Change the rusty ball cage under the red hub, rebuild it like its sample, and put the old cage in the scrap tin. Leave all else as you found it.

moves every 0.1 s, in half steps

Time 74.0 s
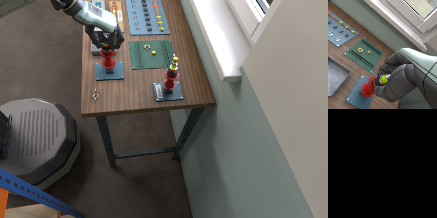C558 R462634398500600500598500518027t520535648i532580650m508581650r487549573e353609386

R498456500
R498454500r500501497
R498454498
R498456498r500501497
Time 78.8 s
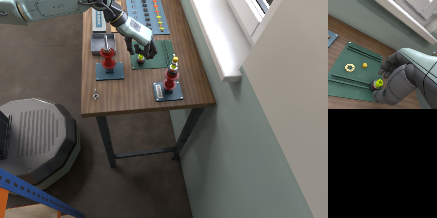C558 R493654414504600501599497486044t519524649i531587650m508587650r487549580e377604392

R486410494500506500500
R470410485500514502500
R449420473500524504500
R433428467500530504500
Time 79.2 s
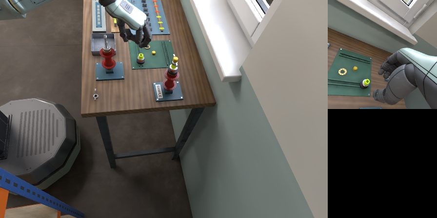C558 R485636409503600501596497473043t519526649i531587650m508587650r487548580e374605392

R429430466500530504500
R429432466498530504500
R431432465498532506500
R435446467498530506500
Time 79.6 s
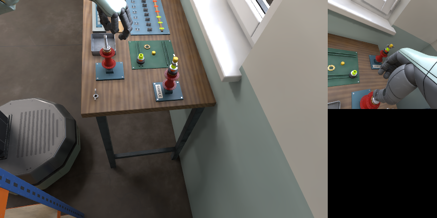C558 R470621401502600501588499452043t519526649i531587650m508587650r487548580e368607391

R445472471498526504500
R462506481498518504500
R482540492
R496560498
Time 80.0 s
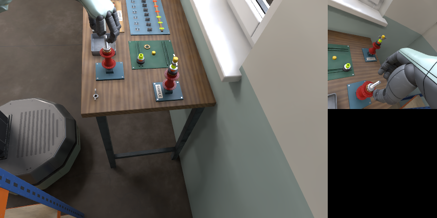C558 R463624398500600500582500443043t519526649i531587650m508587650r487548580e363608390

R502566500
R500560500
R500550500
R498534500
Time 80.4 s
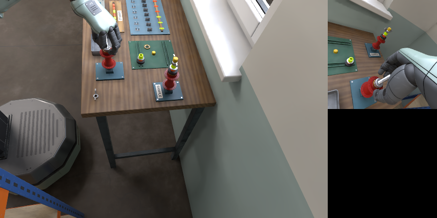C558 R463636398499600500582500443043t519526649i531587650m508587650r487548580e358608389

R500514498
hold
R500500500
hold
Rt500504500i500496500m500496500
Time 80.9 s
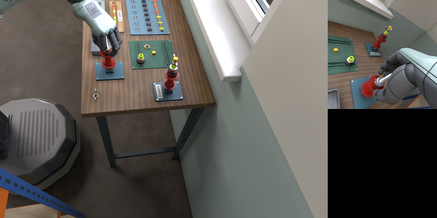C558 R463637398500600500582500443042t519526649i531587650m508587650r487548580e358608388

Rt500507500i500492500m500493500
Rt500510500i500490500m500490500
Rt500511500i500489500m500489500
Rt500510500i500494500m500493500
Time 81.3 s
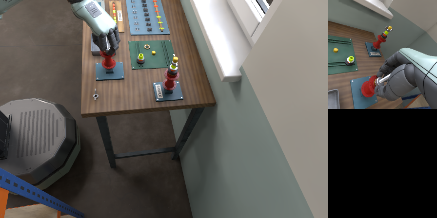C558 R463637398500600500582500443019t519537649i531576651m508575650r487548580e357608388

Rt500504500i500494500m500495500
Rt501506497i499495498m500496498
Rt502521492i498488496m499489495r500500497
Rt504534486i497482493m499484492r500500496
Rt505537483i497480492m499483491
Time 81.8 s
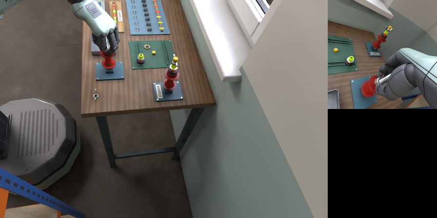C558 R463638398500600500582500443015t519539648i531574650m508573650r487548577e357608388

R500498500500486500500t505535485i497481493m499483492r500500497
R500498500502458500500t504527490i497484495m499487494r500500497
R500498502502438500500i497484494m499487494r500500497
R500498502500434500500t504529488i497482493m500487494r500501497
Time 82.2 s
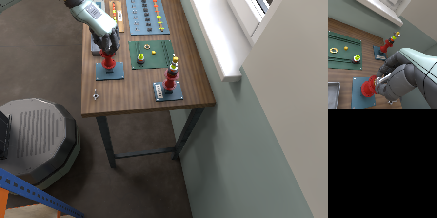C558 R463637398500600500594500467014t520540648i531575650m507572649r487548573e353609387

R500498504500436500500t504533486i496479492m500486493r500501497
R500498504502436500500t504537483i496478491m499484492r500501497
R500498504502436500500t505537484r500501497
R500498504500436500500
